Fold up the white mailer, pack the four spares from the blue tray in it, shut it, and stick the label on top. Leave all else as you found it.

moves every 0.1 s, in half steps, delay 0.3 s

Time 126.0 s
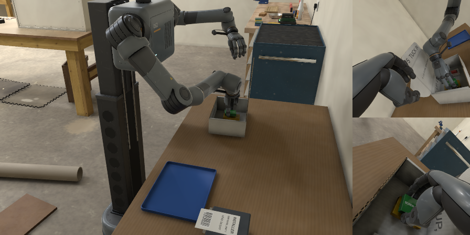C528 R562677597501600502525498597040t516514623i526569624m506572625r486543556e498620507 L574621644508589455480545587025t517472623i525431624m506429624r485428621e481584696

R479426446498496497500t501499500i501508500r500497507 L522486466492484539500e536504498
R470446422497494492500t501502500r500499506 L523486467492484539500e539494498
R465460408497494492500r500500504 L522488466492484539500e540480500
R463466405497496492500 L520488464492484539500e536486498
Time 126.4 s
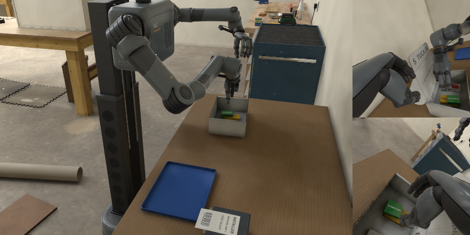C528 R560656593502600502525497597053t516510623i526579625m506580625r487541561e500617501 L578618636486585450456540580031t517476623i526429625m506429625r485429621e490579698

R464468404497496492500t500501500r500500501e441488427 L522488466493484540500e534500494
R464468404497494492500r500500501e438484429 L521488469493484540500e532510493
R464468407497494492500 L521490469492484539500e531512491
R467470407495494491500 L520490467492484539500e530502492
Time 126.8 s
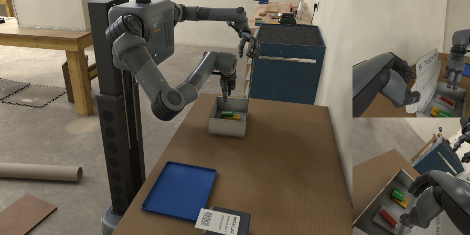C528 R553647573509600500521498598053t517512623i527581625m506581625r487540566e491614484 L582615628468575442436528572031t517477623i526430625m506429625r485429621e499577697

R478472416495484486500 L516492472493484540500e522508493
R494476429494470482500 L513494477495484539500e514510495
R510480444491460479500 L511496479494484538500e514506495
R522482456492454476500 L511500474493486533500e512514493
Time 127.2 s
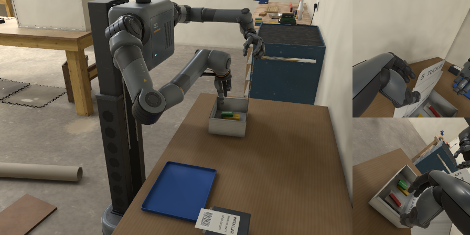C528 R546640552517599498516499599052t517512623i527581625m506581625r487540567e477609469 L587612621454559433422510562031t517477623i526430625m506429625r485429621e506578696

R529484462492450476500 L507508454496492518500e514518492
R533486464492450476500 L500512434
R534488466493452475500 L496514442
R532488470492452473500 L494514459
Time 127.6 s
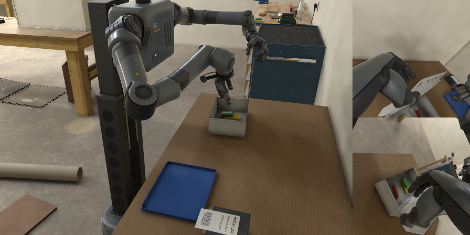C528 R550635540536593502479506598052t517512623i527581625m506581625r487540567e473599460 L589612613448542425416491553031t517477623i526430625m506429625r485429621e511582694

R532488473492450473500 L492514470
R533488474492450473500 L492512476
R534488472491452475500 L496508485
R531490471492454476500
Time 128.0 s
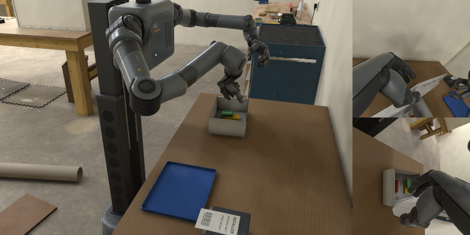C528 R557632534550586512451516585052t517512623i527581625m506581625r487540567e476596460 L588615603448542426416491553031t517477623i526430625m506429625r485429621e513583693

R519494483496472485500
hold
hold
R498500501500500500500
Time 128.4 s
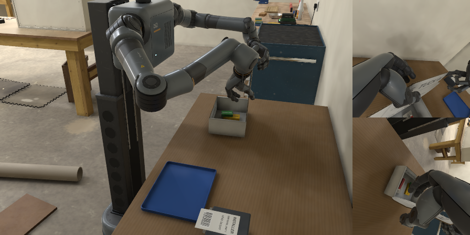C528 R565629529558577528428532562052t517512623i527581625m506581625r487540567e481593460 L588616601448542425416491553031t517477623i526430625m506429625r485429621e514584692

R500500500
hold
hold
Rt500498501i500504501m500501500r500500501
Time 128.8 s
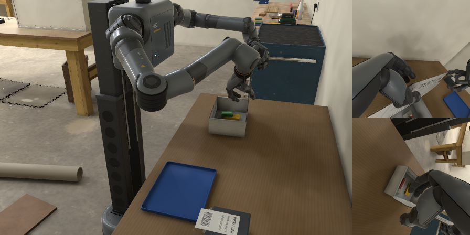C528 R565629529558577528428532562052t517512623i527581625m506581625r487540567e481593460 L587616601448542425416491553031t517477623i526430625m506429625r485429621e514584692

Rt500490501i501512502m500508501r500499513
Rt500481500i502516501m500517501r500511539
Rt500479498i502519498m500522500r497547552
Rm500517499r495564537
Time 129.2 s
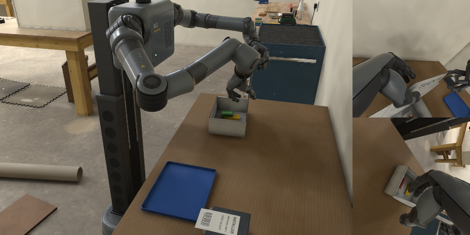C528 R565629529558577528428532562056t517511624i527584625m506582625r487540568e481593460 L588616601448542425416491553031t517477623i526430625m506429625r485429621e514584692

Rt500493498r496546514
Rm500503499r498521499
Rr499510498
Rt500502501i499494501m500498500r500502498 L498500501t500498500i500503500m500503500r500502500
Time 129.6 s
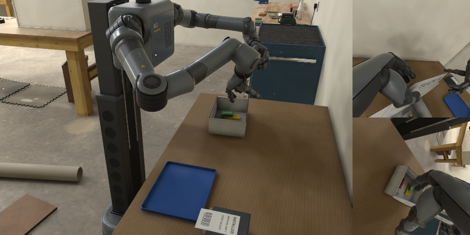C528 R565629529558577528428532562096t517489622i529605624m506605625r483591623e481593460 L588616601448542425416491553031t517477623i526430625m506429625r485429621e514584692

Rt500508502i499488501m500492500r501494499 L491498505497500492500t500496500i500505500m500505500r500504500
Rt500512502i499486501m500488500r501489500 L485498507496500485500m500505500
Rt500513501i499488500m500489500r501488500 L488500504t500497500i500505500m500505500r500504500
Ri499489500m500488500r501488500 Lt500497500i500505500m500505500r500504500
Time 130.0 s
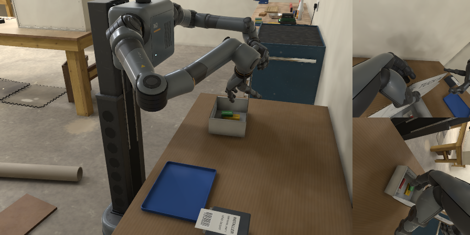C528 R565629529558577528428532562096t517488622i529601625m506605625r482602621e481593460 L587616601449542425416492553028t517476623i525431625m506431625r485430621e514584692

Ri499489500m500488500r501488500 L500500500499500498500i500505500m500505500r500504500
Rt500505499i499488500m500488500r501488500 Lt500497500i500505500m500505500r500504500
Rt500509500i499494500m500488500r501489500 Lt500497500i500505500m500505500r500504500
Rt500510500i500495500m500490500r500495500 Lt500496500i499506500m500505500r500504500
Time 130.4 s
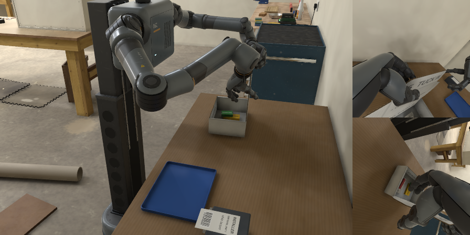C528 R565629529558577528428532562067t517503625i527584625m506590625r484587621e481593460 L585616602451544425415498553018t517472623i525438625m506437625r486435621e511585693

Rt500510500i500497500m500495500r500496500 Li499506500m500505500r500504500
Rt500509500m500497500 L500500500500500497500t500496501i499506500m500505500r500504500
Rt500506499i500494499m500496499 L496500501496500478500t500496500m500505499r500504500e481514502
Rt500501500i500499500m500499500 L488498501490500457500t500495500m500503500r500504500
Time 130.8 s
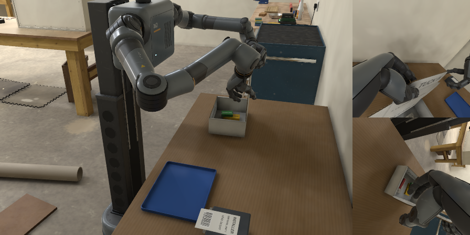C528 R565629529558577528428532562044t517514624i526574625m506575625r485575621e481593460 L585616602452544424415498553006t517467623i524444625m506444625r486440621e510585693

Rt500503500i500499500m500499500 L484498502487500450500t500493498i499507498m500501499r501508500
Rt500501500i500502500m500501500 L481500502487500447500t502480492i499514494m500504497r501508500
L478504504488500449500t504469485i498521489m500507495e441562479
L474506505488500451500t504468484i498523488m500507496e441558475
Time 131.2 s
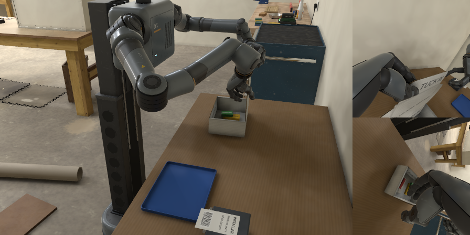C528 R565629529558577528428532562037t517519624i526572625m506573625r485573621e481593460 L584616602464551422418524552001t517465624i524446626m506449624r487446621e503593692

L472508504488498451500t503469485i498526488m500506498e440560468
L471510505488498451500t502470485e441560459
L472516504489500453500i498528487e447558455
L474522502490500455500e454554450
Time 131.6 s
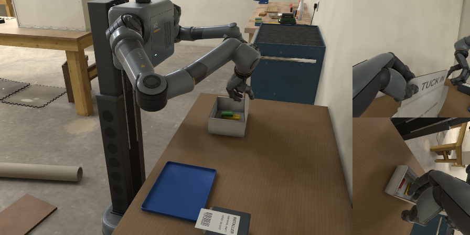C528 R565629529558577528428532562036t517520624i526573624m506573624r485573621e481593460 L580617603487554417433557547000t519462623i524444626m506452622r487452621e489606687

L476526501490500455500e459550446
L480530500492498456500t500472486i498530486
L486534498493498458500
L491534495494498462500
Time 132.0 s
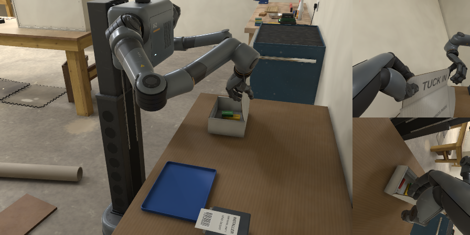C528 R564629529558576528428532562036t517520624i526573624m506573624r485573621e481593460 L574619605507548412457581541000t520461622i524443627m506453623r487452621e478617676

L494534495492498463500
L495532496492500463500t500472486i498527487m500508495
L498530497494500462500
L501528494494500462500e517522469
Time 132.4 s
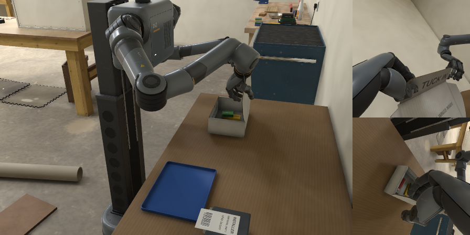C528 R565629529558577528428532562036t517520624i526573624m506573624r485573621e481593460 L571624606523537410483593534000t518461623i524446626m506450624r487452621e473625664

L504528495492500463500e522518473
R502500499 L506530495492502463500
L512532493492502456500t502471486i498525488m500510495r500504498
L518534491489500450500
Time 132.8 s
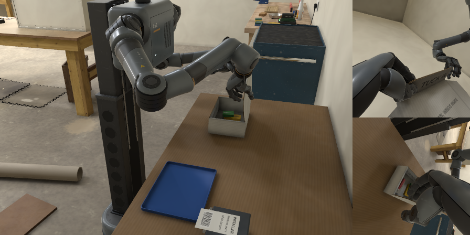C528 R565629529558577528428532562036t517520624i526573624m506573624r485573621e481593460 L571628606531524408507596528000t517462623i524447626m506449623r487452621e475629658

L520530493492500456500
L517526492494500466500
L511516494498500484500
L505510496502500496500m500511494
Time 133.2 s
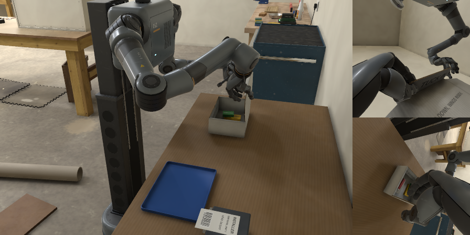C528 R565629529558577528428532562036t517520624i526573624m506573624r485573621e481593460 L574633605536502407543588519000t517462623i524447626m506449624r487453620e487635648

hold
hold
hold
hold
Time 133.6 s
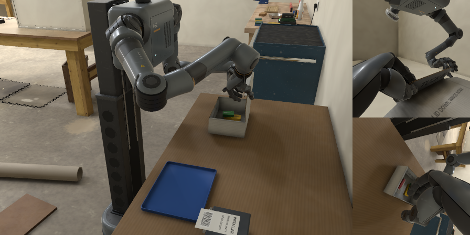C528 R565629529558577528428532562036t517520624i526573624m506573624r485573621e481593460 L575635605536496407551585517000t516462623i524447626m506449624r487453620e490635647

hold
R504502499
hold
Lt503471486m500512493
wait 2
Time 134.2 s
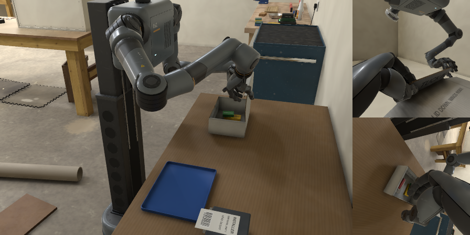C528 R565629529558577528428532562036t517520624i526573624m506573624r485573621e481593460 L575635605536496407551584517000t516462623i524447626m506449624r487453620e490635647

L496496501511500527500t501484494i499513495m500506497r500502499
L491486502517500552500t500499500i500499500m500500501r500500501e445486537
L488480501518500559500t500501500m500499500r500499500e443480547
L491478502518500559500t500501500i500498500m500498500r500499499
L497476500517500558500t500501499i500498499m500498499r500498500
L500476497514500557500t500502500i500498500m500498500r500498499
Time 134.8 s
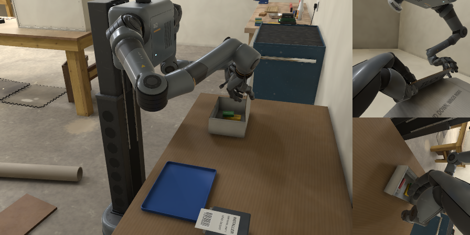C528 R565629529558577528428532562036t517520624i526573624m506573624r485573621e481593460 L574632605535512407530593523001t516464623i524446626m506448624r487451621e482633653

L503476498514502555500t500508500i501489499m500490500r499490500
L504478499513502550500t501512500i501485500m500485500r498478501
L506478498511500547500t501514500i501485499m500481500r498475499e505460559
L506476505508502544500t500508500m500489500r499487499
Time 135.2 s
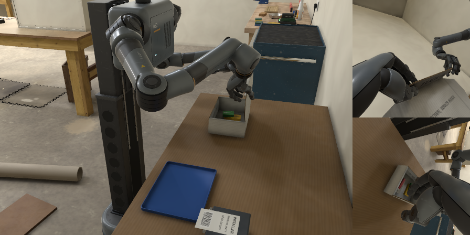C528 R565629529558577528428532562036t517520624i526573624m506573624r485573621e481593460 L573628605527533409494594532005t516466623i524444625m506446624r487448621e476628660

L502474542508502537500m500496501r500498499
L497474575508502524500i500499500
L502484572508510504500r500502501
L513494550512518486500t500499500
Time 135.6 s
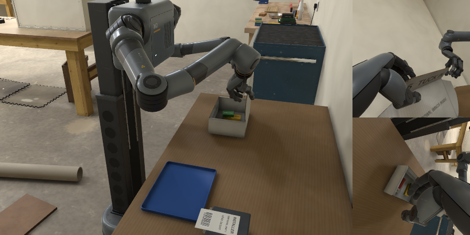C528 R565629529558577528428532562036t517520624i526573624m506573624r485573621e481593460 L574623606509548413459581541037t517480623i526427625m506426624r485424620e476617676

L516500528514524472500e554496511
L514502512516528462500
L509502505518532458500
L508502507518532458500
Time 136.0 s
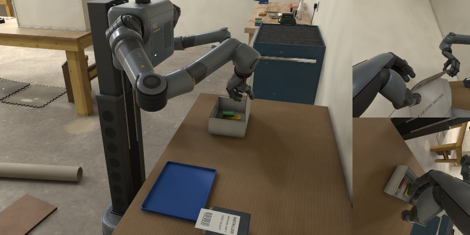C528 R565629529558577528428532562036t517520624i526573624m506573624r485573621e481593460 L574620620502556417464578551037t517480623i526427625m506427625r485426621e483614680

L510502507516532458500
L512504509516532458500
L513506507517530459500
L515508509518530458500
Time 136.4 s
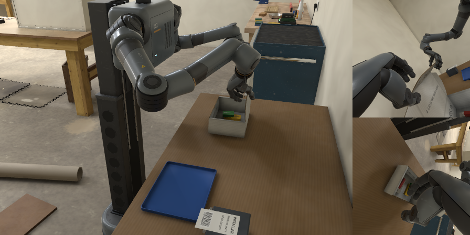C528 R565629529558577528428532562036t517520624i526573624m506573624r485573621e481593460 L577621622502566425503575566036t517480623i526427625m506427625r485427621e495614680

L515506509518532458500e544480504
L515506509517532459500
L512508509517530459500
L513508510518530458500e527472512
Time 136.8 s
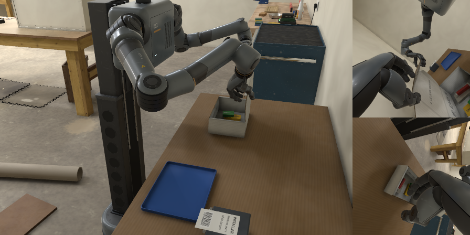C528 R565629529558577528428532562036t517520624i526573624m506573624r485573621e481593460 L580623624507573432537562570036t517480623i526427625m506427625r485427621e503613680

L513506510518530458500e524454525
L513506510518530458500e518446529
L513508510516532458500e514458522
L513508510516532458500
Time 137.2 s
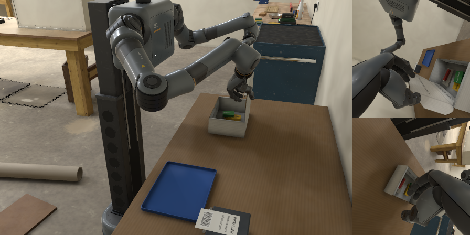C528 R565629529558577528428532562036t517520624i526573624m506573624r485573621e481593460 L583625627515578440569535563036t517480623i526427625m506427625r485427621e511608681

L513508510517530459500
L513508510518530458500
L511510511517530457500
L510508510515528461500
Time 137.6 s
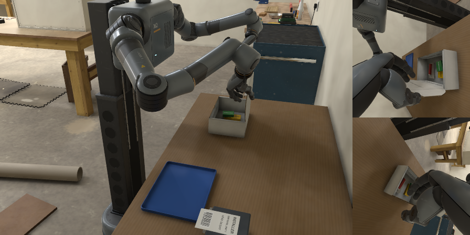C528 R565629529558577528428532562036t517520624i526573624m506573624r485573621e481593460 L587627630528579445590498544036t517480623i526427625m506427625r485427621e514599686

L506504505510518477500
hold
hold
L500500500
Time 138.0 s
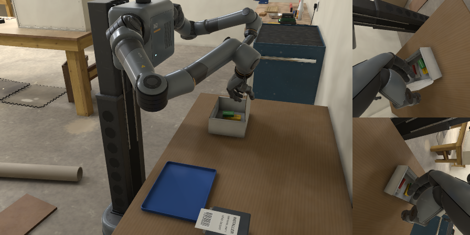C528 R565629529558577528428532562036t517520624i526573624m506573624r485573621e481593460 L590628632540575448592467521036t517480623i526427625m506427625r485427621e513597687

R500506503 L501506494500500500500
R500538520498504497500 L505536471499504498500
R503572540495508494500 L509566446500506497500
R510574543 L507570444500504497500
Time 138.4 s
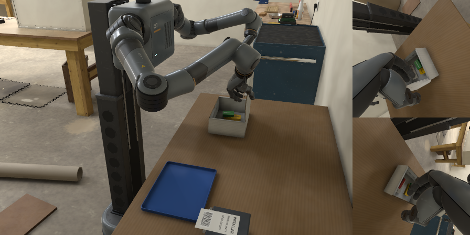C528 R565629529558577528428532562036t517520624i526573624m506573624r485573621e481593460 L590629632540576448592466520036t517480623i526427625m506427625r485427621e513597687

R514556532499502496500 L502558456499502498500
R509530518 L497532477
hold
L497498500
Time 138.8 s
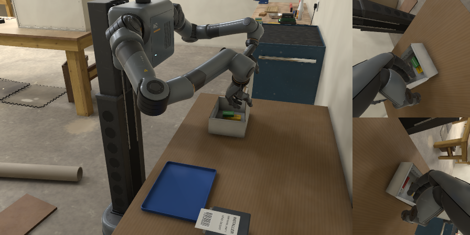C528 R566641535561576524431535564037t517520624i526573624m506573624r485573621e482599464 L592640623539575447592464517036t517480623i526427625m506427625r485427621e516602684

hold
hold
hold
R500502500t500505500i500496500m500495500r500495500 L500502500t500496500i500505500m500506500r501506500
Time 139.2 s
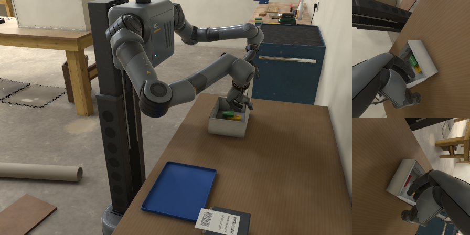C528 R568645538562575524432536564037t517520624i526573624m506573624r485573621e483601465 L591644620539575446592464517036t517480623i526427625m506427625r485427621e516604682

hold
Rt500505500i500496500m500495500r500495500 Lt500496500i500505500m500506500r501506500
Rt500504500i500496500m500495500r500495500 Lt500497500i500505500m500506500r501506500
Rt500504500i500496500m500495500r500495500 Lt500497500i500505500m500506500r501506500
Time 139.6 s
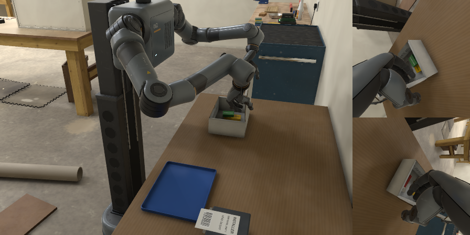C528 R568645538562575524432536564034t517521624i526572624m506572624r485572621e483601465 L591644620539575446592464517034t517479623i526428625m506428625r485428621e516604682

Rt500504500i500496500m500495500r500495500 Lt500497500i500505500m500506499r501506500
Rt500504500i500496500m500495500r500495500 Lt500496500i500505500m500506499r501506499
Rt500505500i500496500m500495500r500495500 Lt500496500i500505500m500505500r501506499
Rt500505500i500496500m500495500r500495500 Lt500501500i500505500m500504500r500501500
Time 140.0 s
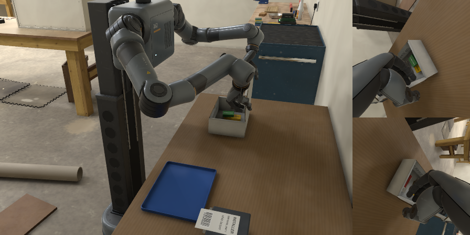C528 R568645538562575524432536564022t517527624i525566624m506565624r486565621e483601465 L591644620539575446592464517022t517474623i525435625m506437625r486437621e516604682

Rt500502500i500496500m500495500r500494500 Li500505500m500499500
Rt500499500i500495500m500495500r501494500 Li499505500
R500500500501502502500i500495500m500500499r500500499 L500500500501498502500i499506500
R495500504504516505500i500495500m500501499 L493500500499484506500t500494499i500503499m500502500r500502499
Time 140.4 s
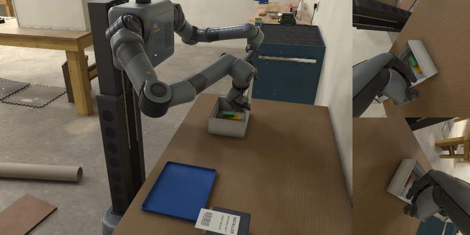C528 R568645538562575524432536564012t517532624i525561625m506559625r486559621e483601465 L591644620539575446592464517014t517472624i525441625m506442625r486442621e516604682

R489498506506530508500i500495500 L487498500499470511500t502480495i499509496m500506498r500503499
R485496507507536510500t500507498i500498499m500499500r500499500 L484498502500464513500t503470490i499514493m500509496r500505498
R485498507509536511500t501515496i500495497m500496499 L484498502500462513500t503473489i499515492m500510495r500506498
R486498508510534510500t502520493i499493496m500495498r500497499 L486498501497466512500t503476489i499516491m500511494r501507497
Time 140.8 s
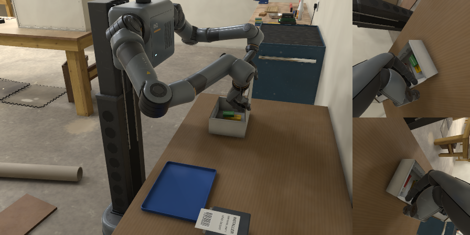C528 R567645538562576522435534568010t517530624i524556625m506557624r486558621e482602465 L591644620540575448592466522012t517473623i524447625m506441625r486441621e515604683

R488500507512532509500t502520493i499493497m500494497r500495498 L486498501494468512500t504475489i499518492m500512495
R489500506510532507500t503521492i499492497m500492496r501493497 L486498501494468512500
R486500505512532506500t504523491i499491496m500490496 L486500501493468513500m500513495
R483502508519534508500t505526489i499489495m500489495r501491497 L481500502489466516500t505474489i499518491
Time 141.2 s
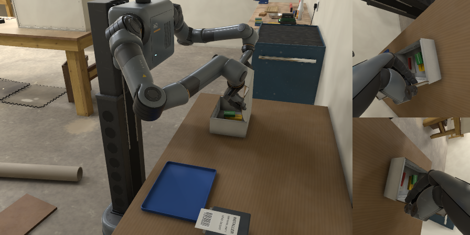C528 R564645539560579511452524585002t516535623i524551623m506557624r486560622e478604465 L587644620545579459586476546000t516463621i524449623m506443624r486442621e509605684

R481502512524538509500t506528486i499488493m500488494r501490496 L476500501485462519500
R479500516526540505500t507528487i499488494 L473500498480462520500
R482500519528540501500t507529487i499487494m500486494 L474500495476462518500
R484502522532540498500r501488495 L473502491474460515500i499514492m500512493r501510496
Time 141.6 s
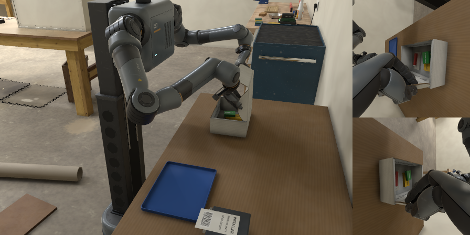C528 R561645542557582506473512595000t515537622i524550623m506558625r486562622e472608466 L584644620545582464574488566000t515463622i524450624m506444625r486441621e502608684

R487502523532540496500t508528487 L475504487473460514500
R490502523531540491500 L475504484469460512500
R492502526530540487500e413560584 L478504481466462508500t507475488i499513493r501512495
R495502529531540484500e408560606 L480504480466462506500
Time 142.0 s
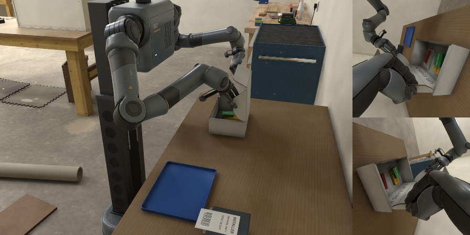C528 R557646547556583508501490600000t514538622i524549622m506556625r486563622e460617470 L578645618544582463553510584000t515463622i524452623m506445625r486439622e490612682

R499502528528540481500e408552626 L481504479467460503500
R502502529524542479500e412542651 L483506475469458499500
R502500526520542480500 L486504475475458497500t508476490m500512493
R504498515512528486500 L492502486485472497500
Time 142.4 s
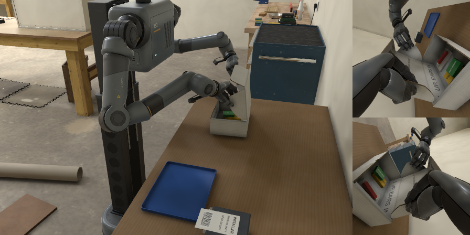C528 R556646554565576508530465589000t514538622i524549623m506556625r486564623e438631493 L573645613551575458523536591000t515462621i524451623m506445625r486438622e469618672

R502498503
Rt509527487m500487492
R504500495500504497500
R500498497
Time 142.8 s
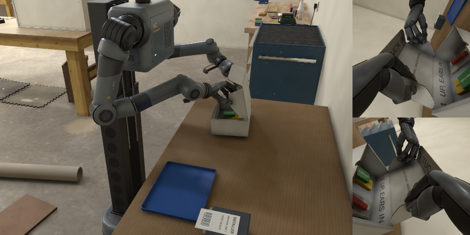C528 R556647558573569501544452576000t515539622i524549623m506556625r486564623e428635514 L570645609562568460503548588000t515462621i524450623m506445625r486438622e458619664

L500500503497498500500
hold
hold
R501498489497482502500t505515494i499492496m500492496r501492497 L507502510506516501500t504487495i499508496m500507496r501507497
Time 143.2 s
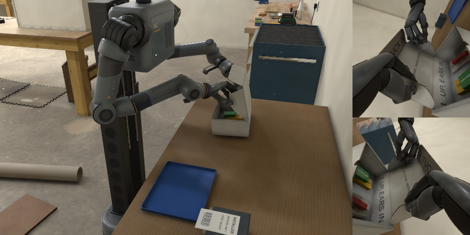C528 R556647558573569500545452575000t515539622i524550623m506556625r486564623e428635515 L571645608562568461503548588000t515462621i524450623m506445625r486438622e458619664

R500496480490464507500t500501500i500499500m500499500r500499500 L512500519514536502500t500499500i500501500m500501500r500501500
R501496474489458511500t500499500i500501500m500501500r500501500 L517498519518542504500t500501500i500499500m500499500r500499500
R502498476489458511500t500499500i500501500m500502500r500502500 L517498519518542504500t500502500i500499500m500499500r500498500
R501498479485458509500t500499499i500502499m500502499r500503500e585426371 L515496519517542499500i500498499m500498499r500498500
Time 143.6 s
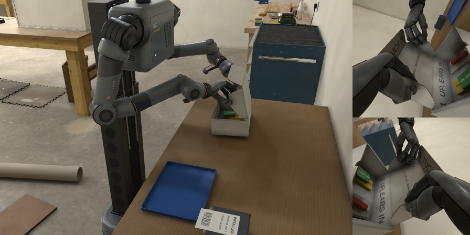C528 R556646557571570505538455581000t515538622i524550623m506556625r486564622e434633499 L571645610558569457511545588000t515462621i524450624m506444625r486438622e465619668

R501496479482458509500t500498500i500502500m500503500r500504500e584420395 L513496517518542497500t501502500i500498500m500497500r500497500
R501496479482458509500t501492501i501511501m500508500r499506499e582416417 L514496515518540497500t501509501i501488501m500491500r499494499
R506496478482458506500t502484501i502517501m500513500r499509499e577424439 L514496512519540495500t502517501i502482501m500487500r499491499
R507498480484462505500t503477500i502519501m500516499r499512499 L516498511518536494500t502525501i502482501m500484500r499490499
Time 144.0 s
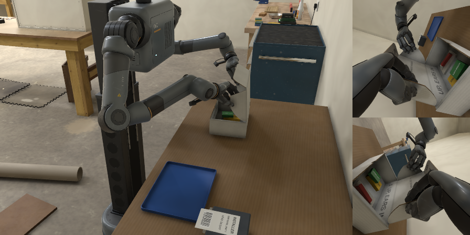C528 R556646553562577518514467593004t514535622i524552623m506558625r486566623e453618471 L574645614542576451539533586003t515465622i524448623m506442625r486436622e483617677

R507498482484466502500t502480500i502520500m500517499r499515499 L516498511515532493500t501520501i502480501m500482500r499488500
R506496485484468502500t500483500i502519500m500517500r499514500 L513496510512530493500t500517501i502481500m500483500r499485501e554478509
R503492485486468501500t500485500i502519500m500517500r499516500 L511492511512530493500t500514501i502481500m500482500r498483500
R492474483489472499500t500488501i502517500m500517500r499514499 L503476520510526493500t500514500i502483500m500483500r498483499
